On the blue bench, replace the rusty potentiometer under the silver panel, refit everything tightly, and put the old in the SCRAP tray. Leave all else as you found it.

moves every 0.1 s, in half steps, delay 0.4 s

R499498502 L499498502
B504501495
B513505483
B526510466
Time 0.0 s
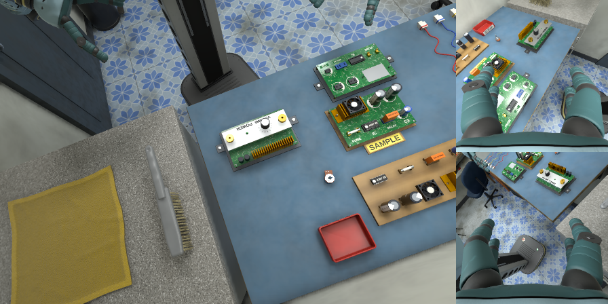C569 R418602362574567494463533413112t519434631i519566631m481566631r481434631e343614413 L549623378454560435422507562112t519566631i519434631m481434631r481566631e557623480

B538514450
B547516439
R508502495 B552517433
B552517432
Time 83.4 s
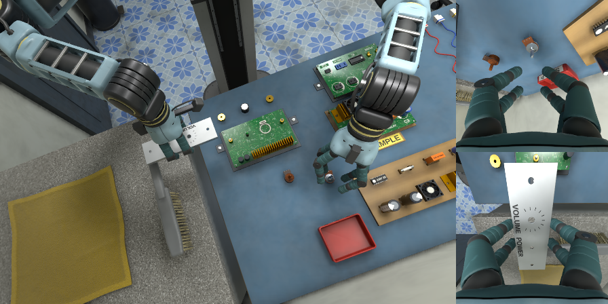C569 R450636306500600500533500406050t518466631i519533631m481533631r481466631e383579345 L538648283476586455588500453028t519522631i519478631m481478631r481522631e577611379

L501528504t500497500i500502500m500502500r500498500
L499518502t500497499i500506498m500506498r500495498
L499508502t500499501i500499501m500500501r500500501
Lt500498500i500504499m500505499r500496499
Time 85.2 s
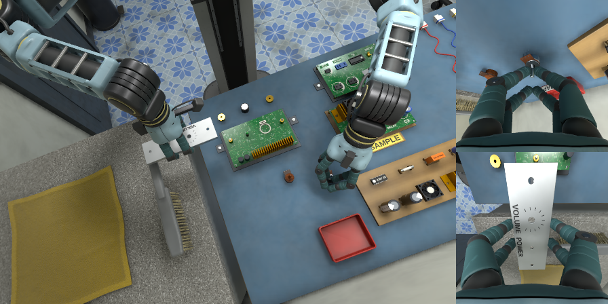C569 R450636307500600500533500406050t518466631i519533631m481533631r481466631e383579345 L538657284475587457587501451004t519511631i519490631m481494632r481508631e576614380

L499490502t500493497
L499470502
L498446506
L489420516499498498500
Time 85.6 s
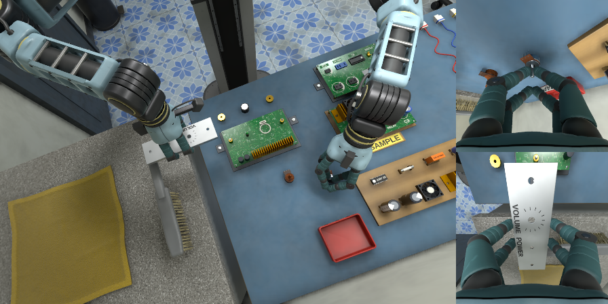C569 R450636306500600500533500406050t518466631i519533631m481533631r481466631e383579345 L538657284475587457587501451001t519509631i519492631m481495631r481507631e576614380

L474410530499494498500
L447432553500488500500
L424462573500482500500
L409486590500478500500
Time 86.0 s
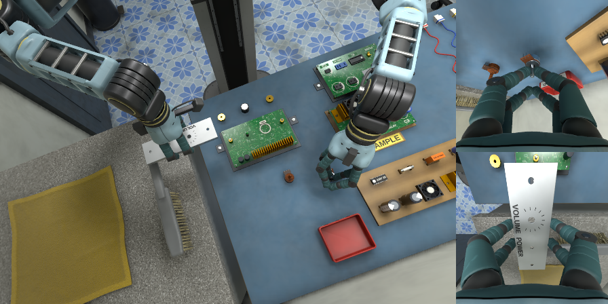C569 R450636306500600500533500406050t518466631i519533631m481533631r481466631e383579345 L537649284475587457587500451001t519509631i519492631m481495631r481507631e577611380

L403496594500476500500
L402500596502476501500
L401500594502476501500
L406500591502478501500
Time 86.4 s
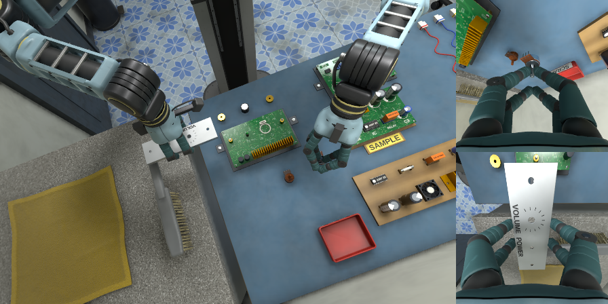C569 R450636307500600500533500406050t518466631i519533631m481533631r481466631e383579345 L526640295481587454591499460001t519509631i519492631m481495631r481507631e579611382

L415502583499480502500
L437514563499484502500
L461526540
L482524520502496501500
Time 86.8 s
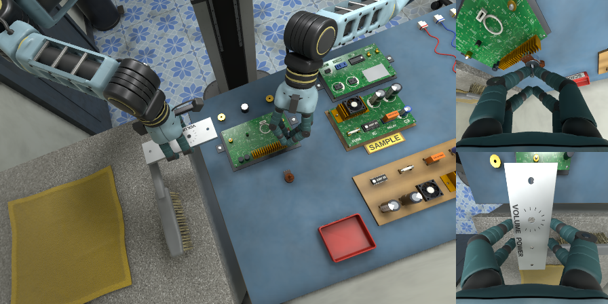C569 R450636307500600500533500406050t518466631i519533631m481533631r481466631e383579345 L510640311487587452596499473001t519509631i519492631m481495631r481507631e575616381

hold
hold
hold
hold
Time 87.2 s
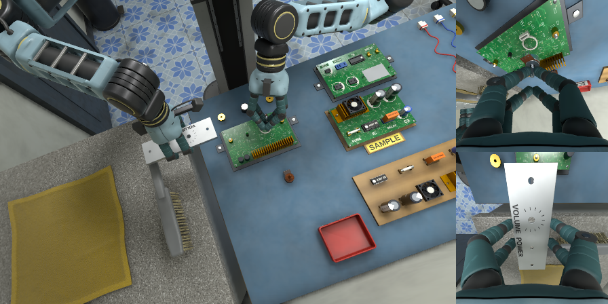C569 R450636307500600500533500406050t518466631i519533631m481533631r481466631e383579345 L501643319490586451598500480001t519509631i519492631m481495631r481507631e571619381

L499514502500502500500
L499530504499506502500
L499536504
L501530504
L501524502
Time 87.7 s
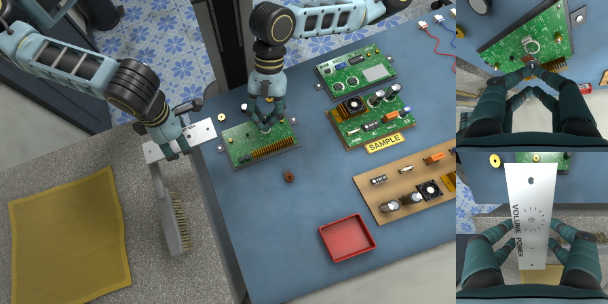C569 R450636306500600500533500406050t518466631i519533631m481533631r481466631e383579345 L501644319490587451598500480001t519509631i519492631m481495631r481507631e570620381

L501520502
L501520502
L501520502
L501520502
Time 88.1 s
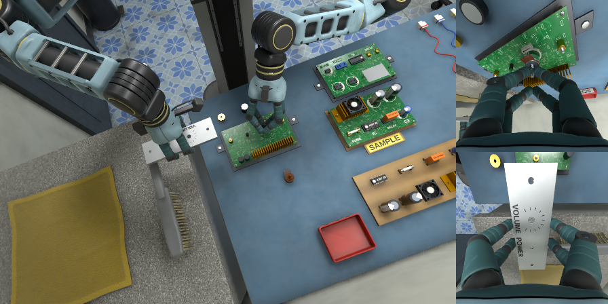C569 R450636306500600500533500406050t518466631i519533631m481533631r481466631e383579345 L501650319488587451597500478001t519509631i519492631m481495631r481507631e571622383

L501522502
L501522502
L501522502
hold
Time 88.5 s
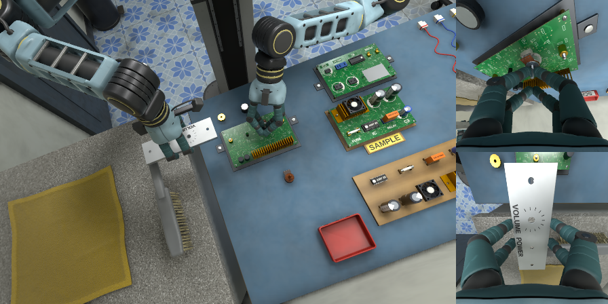C569 R450636307500600500533499406050t518466631i519533631m481533631r481466631e383579345 L501653319488586451597501478001t518509631i519492631m481495631r481507631e571622384

hold
L501518502
L501516502
L501514502
L501510502
L501508502
L501506502
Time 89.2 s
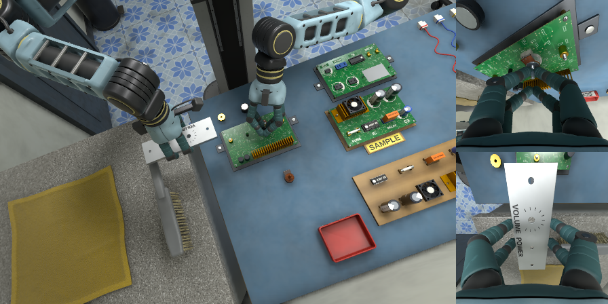C569 R450636307500600500533500406050t518466631i519533631m481533631r481466631e383579345 L501653319488587451598501478001t518509630i519492631m481495631r481507631e571622384

L501502502
hold
L501500502
L501500504498500499500
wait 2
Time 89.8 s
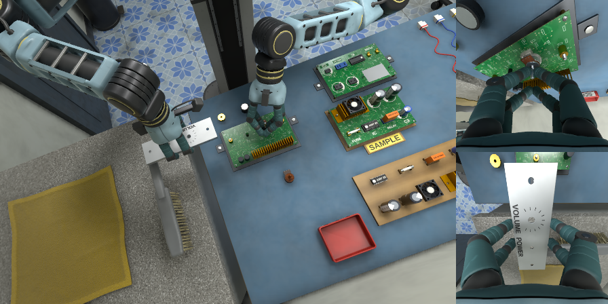C569 R450636306500600500533500406050t518466631i519533631m481533631r481466631e383579345 L501653319488587451598501478001t518509631i519492631m481495631r481507631e571622384

hold
L501498502
hold
hold
hold
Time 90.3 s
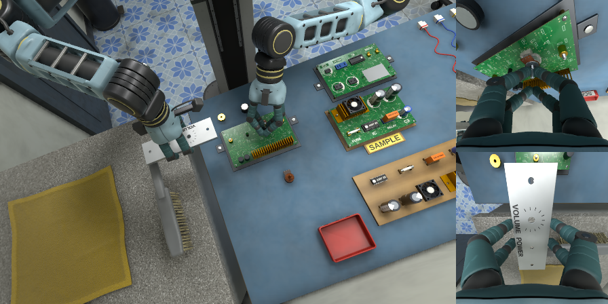C569 R450636306500600500533500406050t518466631i519533631m481533631r481466631e383579345 L501652319489586451598500478001t519509631i519492631m481495630r481508630e571622384

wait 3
Lr500492496
Lt500495498i500508496m500505497r500495497
L501502502t500499499i500502499m500501499r500499499
Lt500501500i500499500m500497500r500503500
Lt500503500i500497500m500495500r500505500
Lt500505500i500494500m500493500r500506500
L499500502t500514500i500485499m500484500r500513500
L499492502t500511500i500488499
L499472502t500507500
L503450503501504498500i500498500
L517440505505520489500
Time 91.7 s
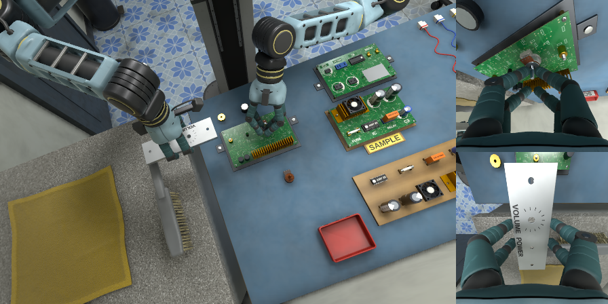C569 R450636307500600500533500406050t518466631i519533631m481533631r481466631e383579345 L501653319489586451598500478007t518512631i519489631m481491631r481512630e571623384

L534440506510540480500
L554458508515564469500
R507500504 L570474510518582461500
R526504510 L578486513521592458500
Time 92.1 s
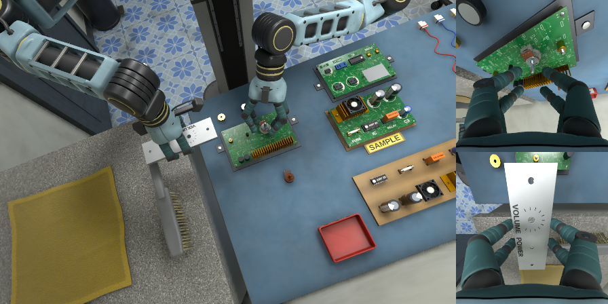C569 R450636306500600500533500406050t518466631i519533631m481533631r481466631e383579345 L501648319489587451597500476029t518523631i519477631m481477631r481522631e572620382

R551508517 L580490513519596456500
R578512525 L583490514512596453500
R599514532 L585492517502596452500
R612518538 L590492521490594451500
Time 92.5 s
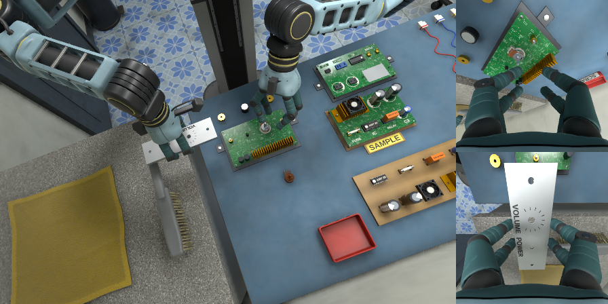C569 R450636307500600500533500406050t518466631i519533631m481533631r481466631e383579345 L509641321489592462584488447029t518523631i519478631m481477631r481523630e577613381

R620518540 L591494525483594453500
R621520541 L586494526480590456500
R620518540 L579496523481584459500
R606520536 L563496519485568466500
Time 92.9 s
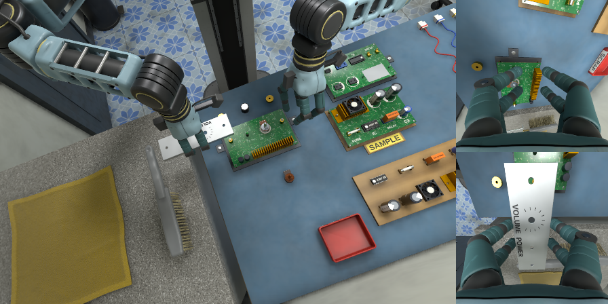C569 R464639311500600500533500406050t518466631i519533631m481533631r481466631e395580339 L525640323498596473528475407029t518523631i519478631m481477631r481523630e586603385

R587522530 L546496514488550476500
R557528519 L524496509494528486500
R532532512
R511524505 L499498502499504498500
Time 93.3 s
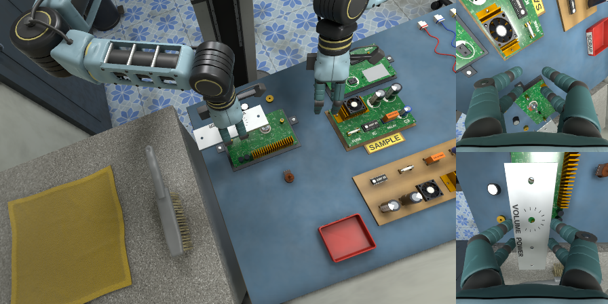C569 R485642317499600500533500406050t518466631i519533631m481533631r481466631e413583335 L540639327505592461470464412029t518523631i519478631m481477631r481523630e596598398

R501512502
hold
hold
hold
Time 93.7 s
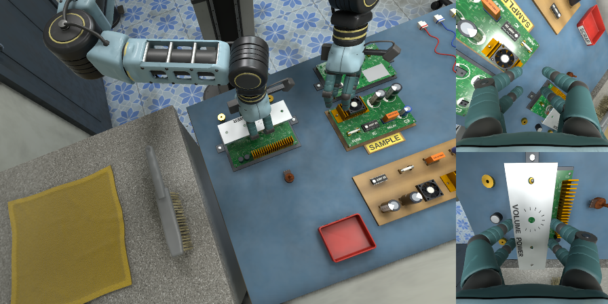C569 R495647320500600500533500406050t518466631i519533631m481533631r481466631e421585335 L545638328506590456453464420029t518523631i519478631m481477631r481523630e598596403

hold
hold
R496498501 L496500501
hold
R496498501
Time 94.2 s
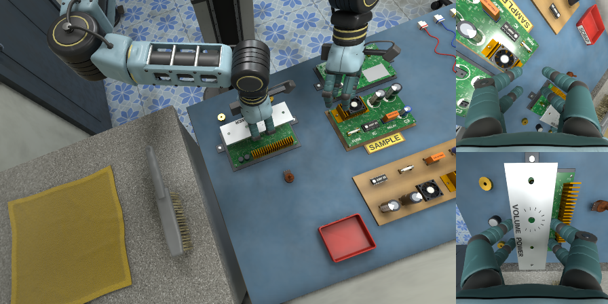C569 R496648320500600500533500406050t518466631i519533631m481533631r481466631e420585335 L545638328506590456452464420029t518523631i519478631m481477631r481523630e598596403

hold
L498498501
hold
R498502501
R498510501
R498520501
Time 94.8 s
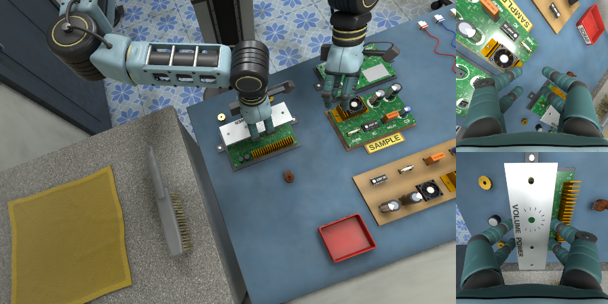C569 R495648320500600500533500406050t518466631i519533631m481533631r481466631e420585335 L545638328506590456452464420029t518523631i519478631m481477631r481523630e598596403

R497526503
R497530503
R498528501
R498526501
R498524501
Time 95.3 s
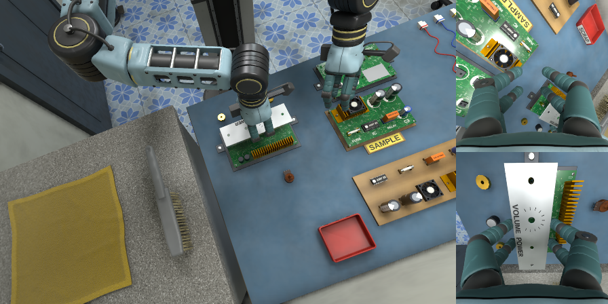C569 R495650320500600500533500406050t518466631i519533631m481533631r481466631e420586335 L545638328506590456452464420029t518523631i519478631m481477631r481523630e598596403

R498522501
R498514501
hold
hold
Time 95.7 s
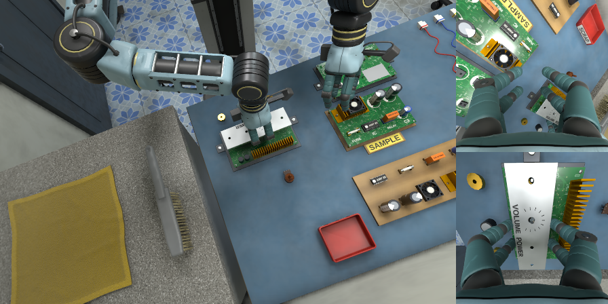C569 R495656320500600500533500406050t518466631i519533631m481533631r481466631e421589335 L545638328506590456452464420029t518523631i519478631m481477631r481523630e598596403

Rt500509499i500484497m500484497r500517497
Rt500503500i500495500m500495500r500505500
Rt500499500i500501500m500501500r500499500
Rt500497500i500503500m500503500r500497500
Rt500495500i500506500m500506500r500495500
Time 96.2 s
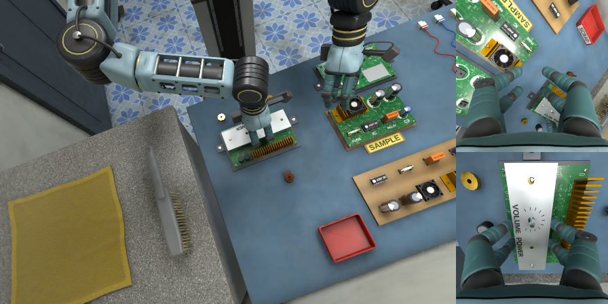C569 R495658320500600500533500406053t518465631i519534631m481534631r481465631e421590335 L545638328506590456452464420029t518523631i519478631m481477631r481523630e598596403

Rt500493500i500507500m500507500r500493500
Rt500495500r500495500
Rt500498500i500503500m500503500
hold
R498492501
R498486501
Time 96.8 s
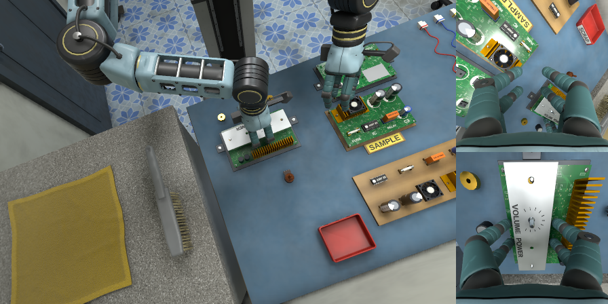C569 R495658320500600500533500406065t518459631i519540631m481540631r481459631e421590335 L545638328506590456452464420029t518523631i519478631m481477631r481523630e598596403

R499474502
R499466502
R499458502
R497456503
R498460501
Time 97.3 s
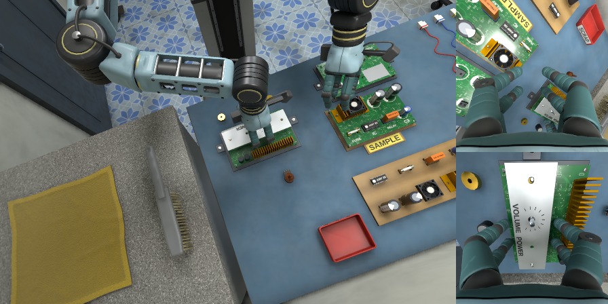C569 R495657320500600500533500406066t518459631i519541631m481541631r481459631e421589335 L545638328506590456452464420029t518523631i519478631m481477631r481523630e598596403

R498468501
R498480501
hold
hold
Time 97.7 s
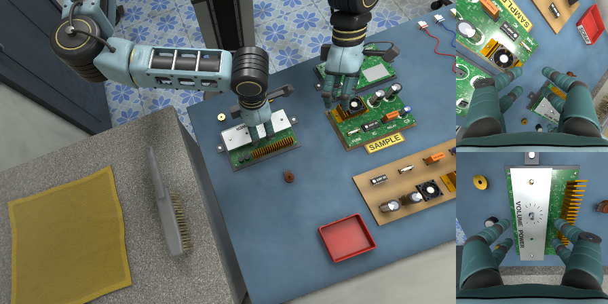C569 R495650320500600499533499406066t518459631i519541631m481541631r481459631e420586335 L545638328506590456452464420029t518523631i519478631m481477631r481523630e598596403

hold
R487498509499510502500t500508500i500493500m500493500r500507500e492490500
R472498517501522502500t500512500i500488500m500488500r500512500 L494500505502500501500
R455496526501536504500t500512500m500488500r500512500 L478502512508500502500
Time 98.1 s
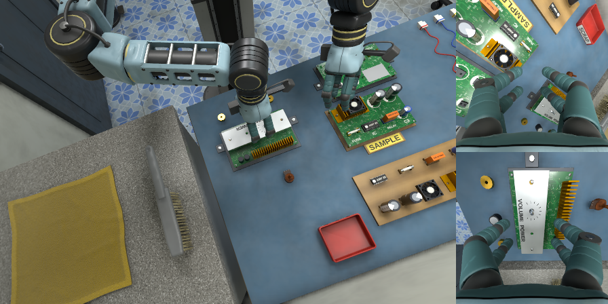C569 R495646320500600500533500406066t518459631i519541631m481541631r481459631e420585335 L545638328506590456452464420029t518523631i519478631m481477631r481523630e598596403

R442496533501546504500t500512500i500488500m500488500r500512500 L454508522514500502500
R434496539500554506500t500502500i500497499m500497499r500503499 L428516533522502504500
R430496540502558507500t500507499i500489498m500489498r500511498 L408520541529502507500e461518434
R427494541502560507500t500502499i500497499m500497499r500503499 L396524548535502508500
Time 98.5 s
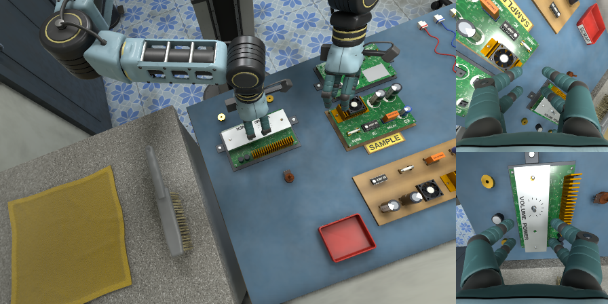C569 R492646322499600500523500403047t518469631i519532631m481532631r481468631e417583335 L544639328505590457453465419029t518523631i519478631m481477631r481523630e598597402

R427494541502560507500t500508499i500489498m500489498r500511498 L388526552537502509500
R432498540502558507500t500501501i500499501m500499501r500501501 L386526554537502509500
R439504536502554507500t500504500i500493499m500493499r500507499 L388526554536502511500
R452518529501542504500t500498501i500502501m500503501r500497501 L395528550534502510500
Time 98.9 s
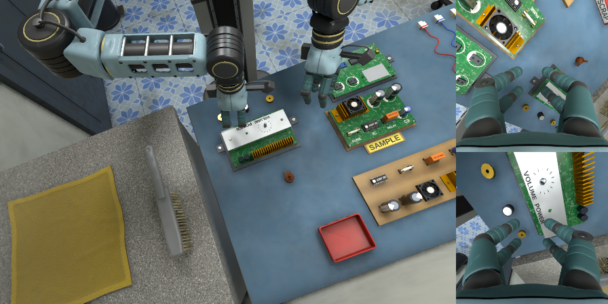C569 R480646329496600501489500401031t518476630i519524630m481523630r481477630e406582336 L530642335501596472453476415029t518523631i519478631m481477631r481523630e592600392

R466532521501528504500 L408530543533502510500
R481544513501514502500 L434538532523502507500
R491544508 L463540520
R497532503 L484530510
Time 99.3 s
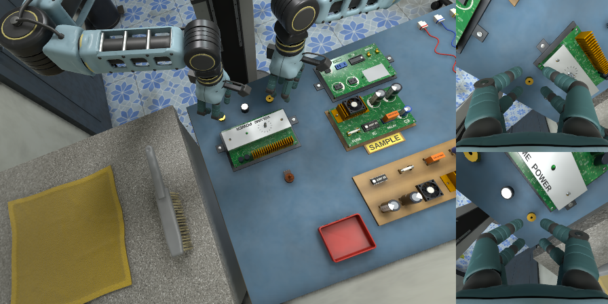C569 R470646334493600503461500408023t518480631i519519630m481519630r481481630e399582338 L512647343496600491453491412029t518523631i519478631m481477631r481523630e583604382

hold
L499504502
hold
hold
